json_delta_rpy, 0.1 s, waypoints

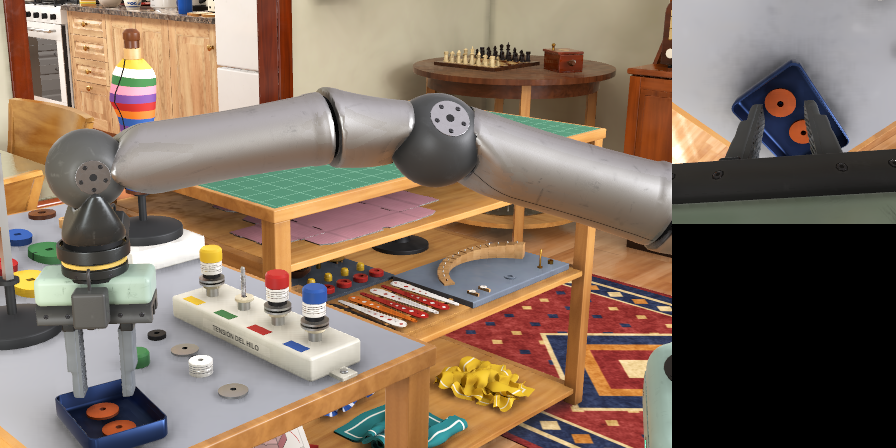R 681 319 39, 0 0 -100, -94 -34 0, 37. Base. Camera 207 1084 465, 27 -92 -29, -96 -28 0

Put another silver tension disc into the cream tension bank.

{"arm": {"position": {"x": -15.7, "y": -14.0, "z": 19.0}, "rotation": {"roll": -0.1, "pitch": 0.0, "yaw": 0.0}, "grip": 0.37}, "base": {"forward": -0.1, "left": -0.3, "turn_left": 0.0}}
